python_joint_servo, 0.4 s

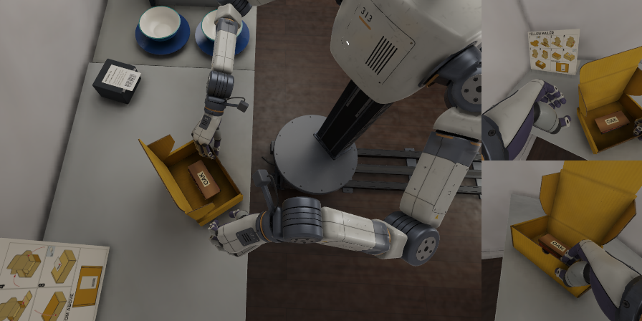R joints 35 44 -59 107 35 -40 49, 539 -88 835, 5 40 -92, 95 27 17, 0, tips 18 44 123, 19 57 126, 5 53 124, -13 50 122, -25 52 109. L joints 51 33 -34 99 50 -78 49, 633 139 1034, 1 -44 -90, -100 -2 0, 27, tips 15 -27 124, 21 -69 125, 4 -68 125, -12 -69 122, -27 -71 109. Torso joints 708. Base. Camera 662 229 1728, -19 -26 -95, -83 55 1
right.servo_j([0.614, 0.767, -1.023, 1.860, 0.616, -0.706, 0.863])
right.gripper.move(0.000)
right.move_thumb(0.018, 0.044, 0.123)
right.move_index(0.019, 0.057, 0.126)
right.move_middle(0.005, 0.053, 0.124)
right.move_ring(-0.013, 0.050, 0.122)
right.move_little(-0.025, 0.052, 0.109)
left.servo_j([0.893, 0.583, -0.596, 1.733, 0.879, -1.366, 0.859])
left.gripper.move(0.027)
left.move_thumb(0.015, -0.027, 0.124)
left.move_index(0.021, -0.069, 0.125)
left.move_middle(0.004, -0.068, 0.125)
left.move_ring(-0.012, -0.069, 0.122)
left.move_little(-0.027, -0.071, 0.109)
torso.move(0.708)
base.move(0.000, 0.000, 0.000)

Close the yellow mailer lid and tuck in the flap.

right.servo_j([0.610, 0.761, -1.032, 1.841, 0.626, -0.698, 0.857])
right.move_thumb(0.019, 0.071, 0.108)
right.move_index(0.020, 0.037, 0.117)
right.move_middle(0.005, 0.044, 0.120)
right.move_ring(-0.013, 0.051, 0.122)
right.move_little(-0.026, 0.052, 0.109)
left.servo_j([1.269, 0.315, -0.813, 1.413, 0.736, -1.594, 0.777])
left.gripper.move(0.028)
left.move_thumb(0.015, -0.025, 0.124)
left.move_index(0.021, -0.068, 0.125)
left.move_ring(-0.012, -0.070, 0.122)
left.move_little(-0.027, -0.072, 0.109)
